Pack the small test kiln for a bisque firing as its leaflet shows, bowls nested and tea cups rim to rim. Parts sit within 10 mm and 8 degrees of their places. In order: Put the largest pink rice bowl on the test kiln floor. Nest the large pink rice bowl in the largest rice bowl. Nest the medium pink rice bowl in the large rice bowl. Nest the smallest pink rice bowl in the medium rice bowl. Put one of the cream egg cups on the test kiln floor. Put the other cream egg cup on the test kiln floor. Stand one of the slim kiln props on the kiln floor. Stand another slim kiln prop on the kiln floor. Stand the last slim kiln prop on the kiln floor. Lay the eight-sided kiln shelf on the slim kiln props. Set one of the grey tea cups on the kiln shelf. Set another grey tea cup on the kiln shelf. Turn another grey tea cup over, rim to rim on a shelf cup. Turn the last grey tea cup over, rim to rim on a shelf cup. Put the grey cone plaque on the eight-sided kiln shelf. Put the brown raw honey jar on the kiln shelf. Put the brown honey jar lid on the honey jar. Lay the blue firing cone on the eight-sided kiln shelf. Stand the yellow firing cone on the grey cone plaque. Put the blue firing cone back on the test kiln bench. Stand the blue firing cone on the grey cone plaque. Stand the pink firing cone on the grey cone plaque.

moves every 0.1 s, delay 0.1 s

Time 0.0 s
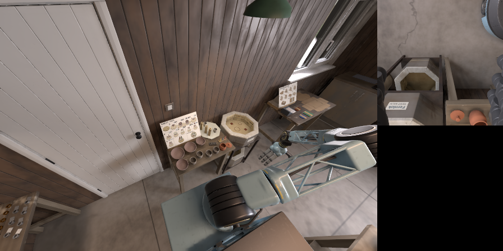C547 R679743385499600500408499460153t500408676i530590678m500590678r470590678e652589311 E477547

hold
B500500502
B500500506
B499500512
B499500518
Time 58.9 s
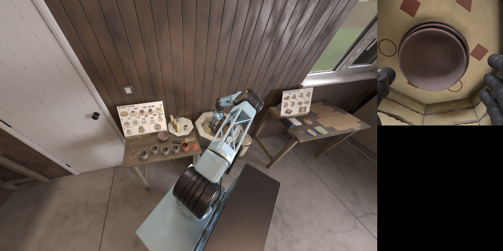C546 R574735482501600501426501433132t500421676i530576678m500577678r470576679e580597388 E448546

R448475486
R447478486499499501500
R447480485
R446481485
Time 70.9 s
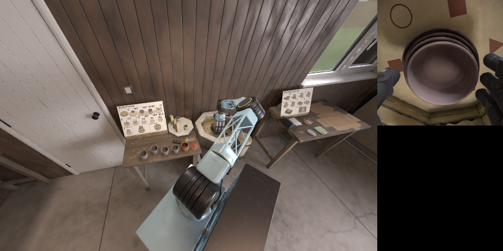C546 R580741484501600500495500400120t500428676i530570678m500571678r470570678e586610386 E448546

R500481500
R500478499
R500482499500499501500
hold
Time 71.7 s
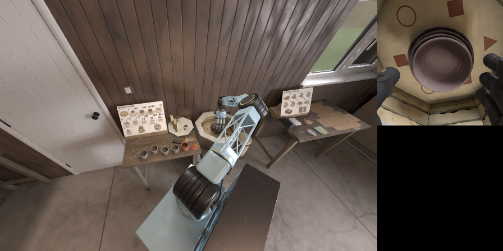C546 R580733484500600501496501400119t500428676i530570678m500570678r470570678e587604384 E448546

R496473501500499500500t500507500i500493500m500494500r500494500
R487459503501496499500t500510500i500490500m500491500r500491500
R477456505501493498500t500510500i500489500m500489500r500489500
R465460509501489497500t500508500i500489500m500488500r500488500
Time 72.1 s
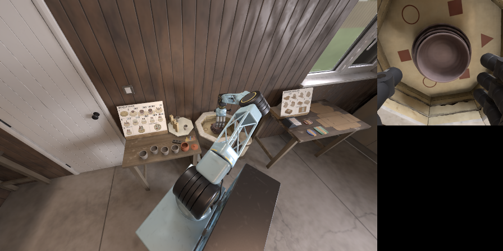C546 R578724484501600501498501400109t500433676i530564678m500565678r470565678e587598383 E448546

R457469511501487496500t500506500i500489500m500488500r500488500
R450480513502485496500t500505500i500488500m500489500r500489500
R446487514503484496500t500506500i500488500m500489500r500489500
R446493515504483496500t500508500i500495500m500495500r500495500
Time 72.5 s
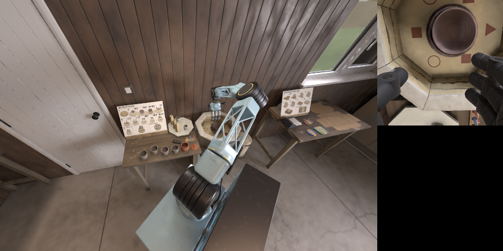C546 R562710488505600504515503401088t500441676i530551678m500551678r470551678e579588385 E448546

R446498514504483497500t500509500i500495500m500495500r500495500
R446502514504483497500t500510500i500497500m500496500r500496500
R446504514504483497500t500501500i500499500m500499500r500499500
R445506514504484497500t500506499i500495499m500495499r500495499
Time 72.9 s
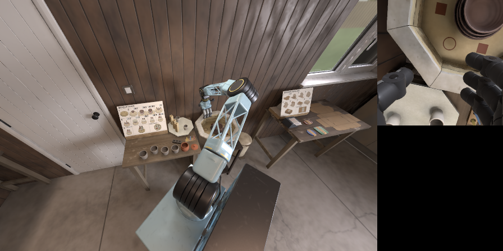C546 R540709495508599511539507408072t500449676i530544678m500544678r470544678e568586391 E448546

R445508514505484497500t500501500i500499500m500498500r500499500
R446509514505483497500t500505500r500499500
R448510514505483498500t500505500i500498500m500498500r500498500
R448510514505483498500t500512498i500494499m500494499r500494499
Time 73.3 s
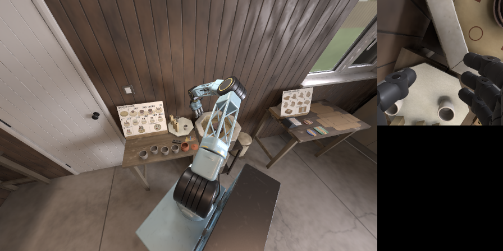C546 R518712501509598519560510420066t500453676i530542678m500542678r470542678e557588397 E448546

R448510514505483499500t500502500i500501500m500501500r500501500
R447510513506483499500i500502500m500502500r500502500
R448512513506483499500
R450513513506484499500
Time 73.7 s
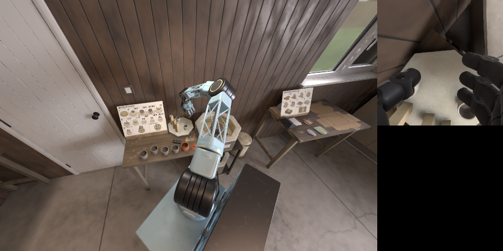C546 R497716507506596527577513438059t500458675i530540678m500540678r470540678e547592403 E448546

R453515513505485500500
R464515509504488500500
R477513506503492500500
R490508503e499510502
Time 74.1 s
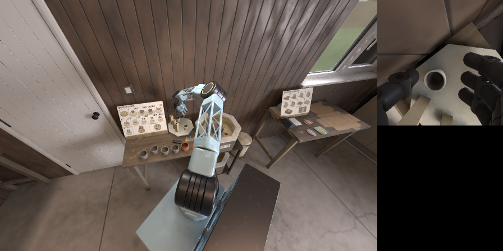C546 R478722512500594534589515456062t500457676i530541678m500541678r470541678e537599407 E448546

R496503501501499501500e502506501
hold
R499499499
hold
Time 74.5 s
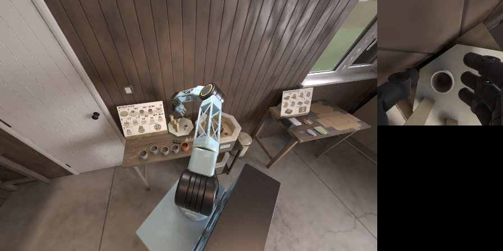C546 R475724513499594535590516459062t500457676i530541678m500541678r470541678e536602408 E448546

R501500500
R500505497
R496512492
R493521489
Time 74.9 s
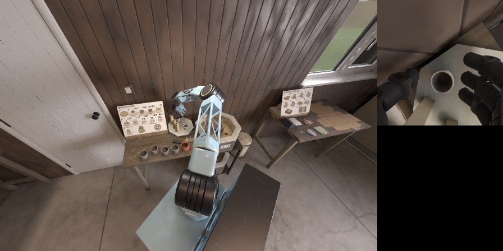C546 R475725512499593535590517459062t500457676i530541678m500541678r470542678e536602408 E448546

R494528490
R496528493
R499522496
R500513499
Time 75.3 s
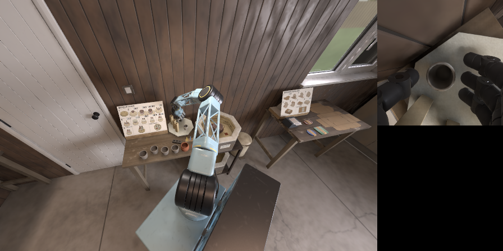C546 R473734509499594535590517459062t500457676i530541678m500541678r470542678e534606409 E448546

hold
hold
R500499500
hold
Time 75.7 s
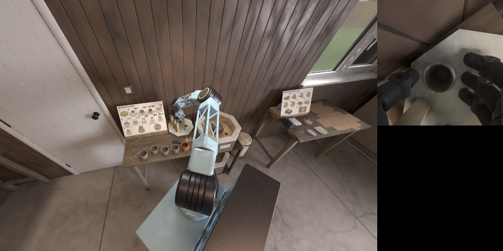C546 R473738508499594535590517459062t500457676i530541678m500541678r470542678e534608410 E448546

hold
R500501500
hold
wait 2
Rt500502500i500499500m500499500r500499500
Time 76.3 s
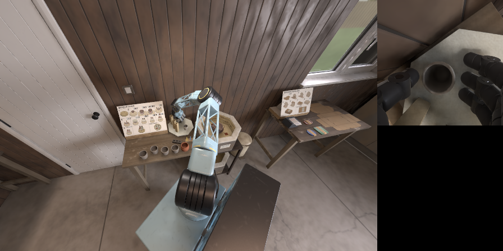C546 R473739508499594535590517459062t500457676i530541678m500541678r470542678e534608410 E448546

Rt500505500i500495500m500495500r500495500
Rt500509500i500492500m500492500r500492500
R499500500t500511500i500489500m500489500r500489500
Rt500512500i500488500m500488500r500488500
R500500500t500502500i500499500m500499500r500499500
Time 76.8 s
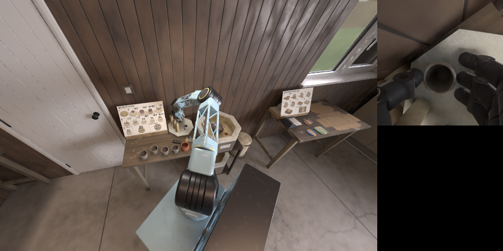C546 R472739508499594535590517459045t500465676i530533678m500533678r470533678e534608410 E448546

Rt500504499i500501500m500499500r500501500
Rt500504498i500502500m500498499r500502500
Rt500507499i500497500m500495499r500497500
Rt500505499m500494499
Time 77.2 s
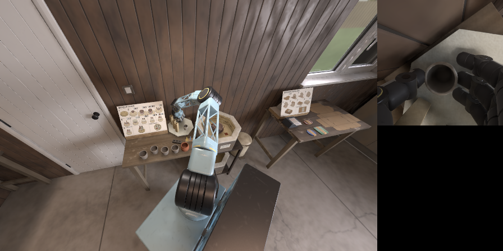C546 R473739508499594535590517459043t500467675i530531678m500533678r470532678e534608410 E448546

R500499500
R501492500t500505499m500493499
R505483499i500499500r500499500
R518474499500502500500
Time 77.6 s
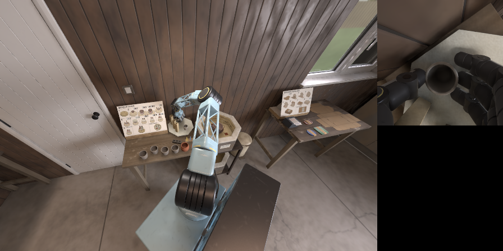C546 R473737508499593535590517459042t500468676i530528678m500533678r470528678e534608410 E448546

R534473498500504500500m500492498
R548477498500506500500
R554483496499506500500
R556487497499507500500
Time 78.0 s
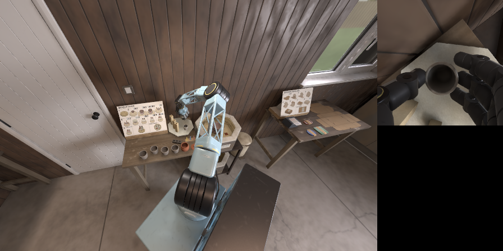C546 R487727508501593536587517454042t500468676i530528678m500533678r470528678e542599406 E448546

R557490497500507500500
R559492497500507500500
R560494497500507500500
R560494497500507500500
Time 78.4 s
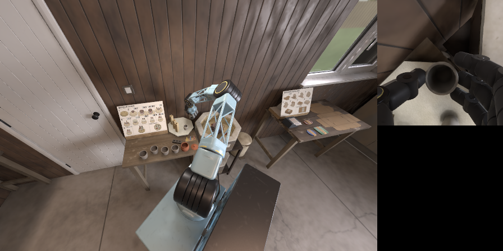C546 R511723506504593535582517446042t500468676i530528678m500533678r470528678e555593400 E448546

R559495497500507500500
R559496497499507500500
R559497497499507499500
R559498497500507499500
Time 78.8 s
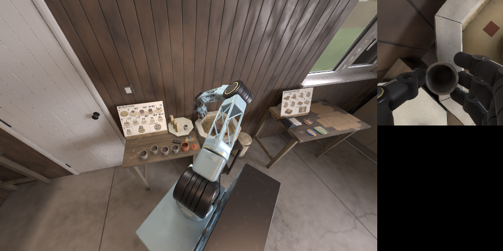C546 R536721505507594534576517438042t500468676i530528678m500533678r470528678e566592394 E448546

R559498497500507500500e527504485
R560499497500507500500e528507484
R560500497500507500500e525508486
R558501497501507500500
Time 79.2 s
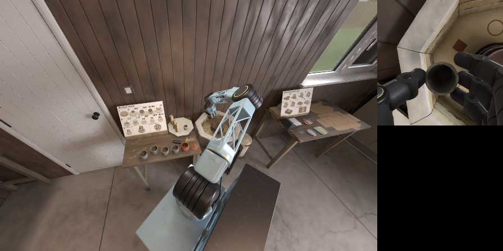C546 R560721504511594533570516430042t500468676i530528678m500533678r470528678e577593388 E448546

R558501497501507499500
R558504497500507499500
R558507498500506500500
R554512497500506500500
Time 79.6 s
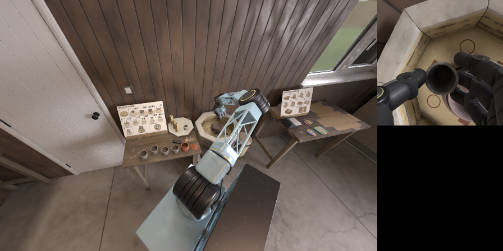C546 R584723503514594532563516424042t500468676i530528678m500533678r470528678e586597383 E448546

R548516497500506500500
R532519498500504499500
R518519499501502499500
R506512500
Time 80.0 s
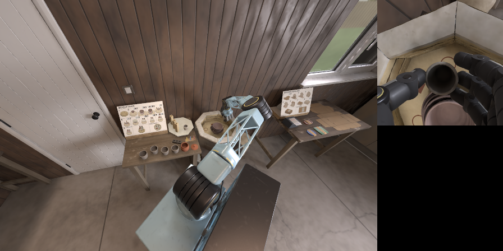C546 R601729502516594531558517420042t500468676i530528678m500533678r470528678e591605381 E448546

hold
hold
hold
hold
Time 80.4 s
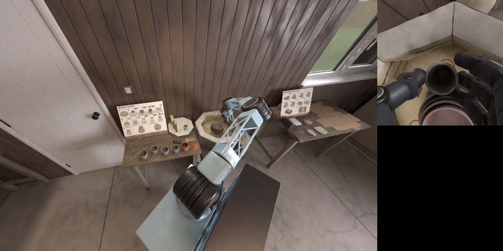C546 R602731502517593532558517420042t500468676i530528678m500533678r470528678e592607381 E448546

R499510501499500499500
R498522502
R497536502
R499541502
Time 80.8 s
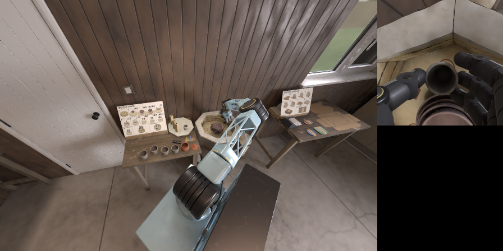C546 R601737503517593531558516420042t500468676i530528678m500533678r470528678e590610383 E448546

R500541500
R500536500
R500527499
R499517499
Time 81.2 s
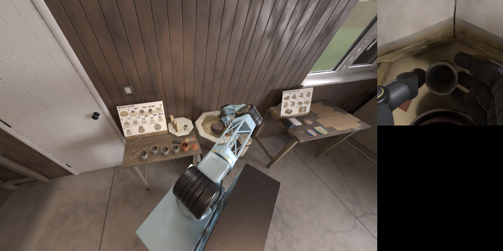C546 R601753503517594531558516420042t500468676i530528678m500533678r470528678e588622386 E448546

R500508500
R500502500
hold
hold
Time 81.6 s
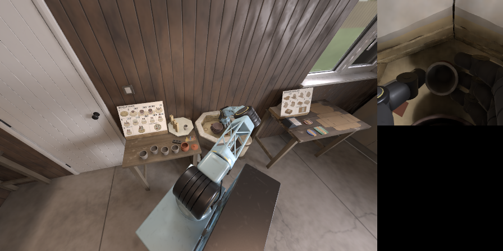C546 R601757503518593531558516420042t500468676i530528678m500533678r470528678e588626387 E448546

Rt500503500m500494499
Rt500501500m500498500
Rt500500499m500501500
Rt500500499i500501500r500501500
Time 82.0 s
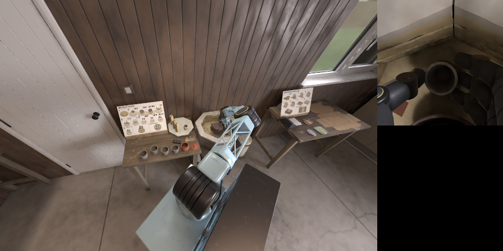C546 R601757503518593531558516420043t500468676i530528678m500533678r470528678e588626387 E448546

Rt500499500i500502500m500501500r500502500
Rm500501500
R500500500t500497500i500504500m500503500r500504500
Rt500492500i500508500m500506500r500508500
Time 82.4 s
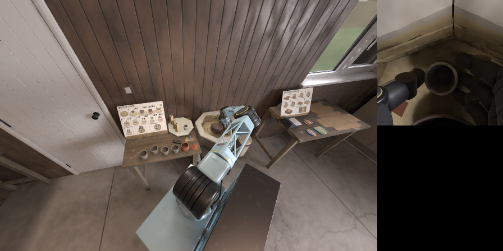C546 R601757503518593531558516420045t500466676i530529678m500535678r470529678e588626387 E448546

Rt500490500i500511500m500508500r500511500
Rt500492500m500506500
Rt500496500m500502500
hold
